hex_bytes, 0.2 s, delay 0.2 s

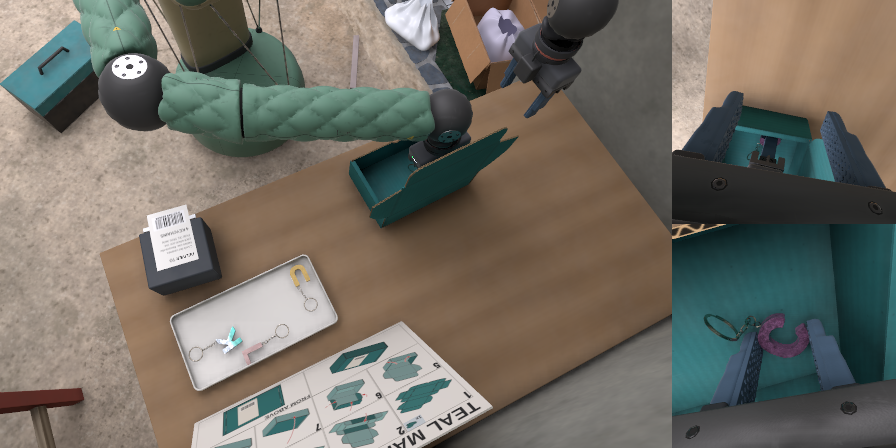R 234 830 416, 15 99 0, 88 -13 46, 38. L 362 672 495, 0 100 -1, 47 -1 -88, 66. Base. Camera 849, 2 94 33, 100 -2 0

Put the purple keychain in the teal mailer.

7FA8017FB8008008008F280080080080080080066C800800800
